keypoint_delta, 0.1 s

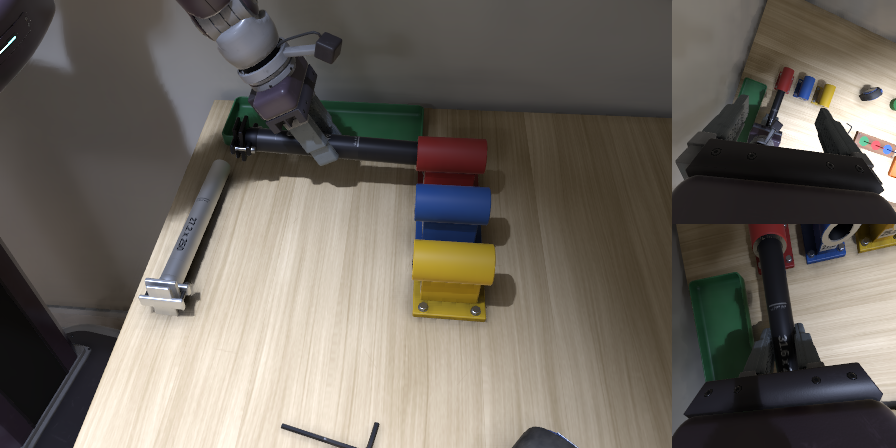R -32 534 626, 48 88 -6, -12 0 -99, 31. L 17 239 611, 47 88 3, 7 0 -100, 94. Camera 1407, -3 74 67, 100 4 0

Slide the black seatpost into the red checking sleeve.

R502502499500500492503500512 L500500500
